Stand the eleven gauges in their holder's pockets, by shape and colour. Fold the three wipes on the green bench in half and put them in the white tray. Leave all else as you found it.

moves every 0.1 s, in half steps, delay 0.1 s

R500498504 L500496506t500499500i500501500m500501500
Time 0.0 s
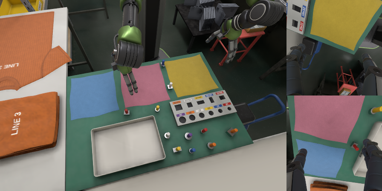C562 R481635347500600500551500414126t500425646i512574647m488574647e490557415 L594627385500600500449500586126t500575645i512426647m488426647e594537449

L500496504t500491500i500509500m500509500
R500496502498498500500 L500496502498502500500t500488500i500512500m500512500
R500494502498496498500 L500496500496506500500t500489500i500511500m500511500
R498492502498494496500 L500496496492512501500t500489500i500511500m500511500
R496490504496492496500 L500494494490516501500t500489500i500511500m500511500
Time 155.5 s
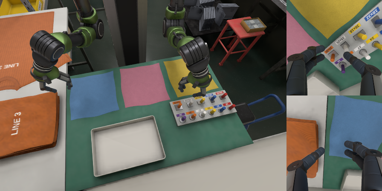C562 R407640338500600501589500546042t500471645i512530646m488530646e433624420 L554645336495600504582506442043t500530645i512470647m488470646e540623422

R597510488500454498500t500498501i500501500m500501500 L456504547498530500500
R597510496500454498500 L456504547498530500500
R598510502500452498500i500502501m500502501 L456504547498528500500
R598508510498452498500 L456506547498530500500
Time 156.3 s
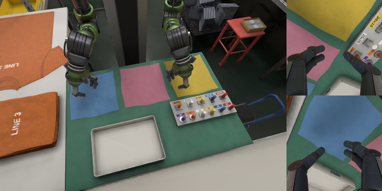C562 R438643338500600501556499583043t500469645i512530647m488530647e429623427 L540647350497600503559504419043t500530645i512470647m488470646e540624440

R589510541500454498500 L458504547500528500500
R587508547500454498500 L456504547498528500500
R584508549500454498500 L456504547498528500500
R582508551500454498500 L456506547498530500500
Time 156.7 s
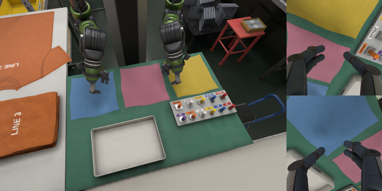C562 R453645345499600501530499595043t500469645i512530647m488530647e422622431 L533647358499600503544503410043t500530645i512470647m488470646e543623451

R584508551502452498500 L456506547498530500500
R584508553502452498500 L458512545498530500500
R584510553502454498500 L460518543500528500500
R582514551500454498500 L465530537500522500500
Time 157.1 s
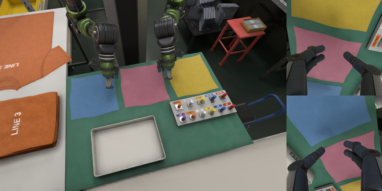C562 R465646351499600502508498600043t500469645i512530647m488530647e418621431 L527649364499600502531502405043t500530645i512470647m488470646e546622456

R578520548500458498500 L472540530500514500500
R567534541500468498500 L480548521
R553550534502480498500 L489552513
R534562523 L495550508
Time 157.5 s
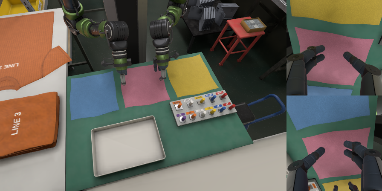C562 R477650359499600501487499599043t500469645i512530647m488530647e413621428 L522655369500600502523502403043t500530645i512470647m488470646e550621461

R521568514 L498548504
R509564507 L500544502
R504560504 L500540502
R500550502 L500532502
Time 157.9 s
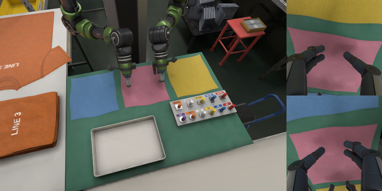C562 R480661361499600502484498599043t500469645i512530647m488530647e411620428 L522663369500600502523502403043t500530645i512470647m488470646e551620464

R500542502 L500526502
R500530502 L500518500
R500520500 L500512500
hold
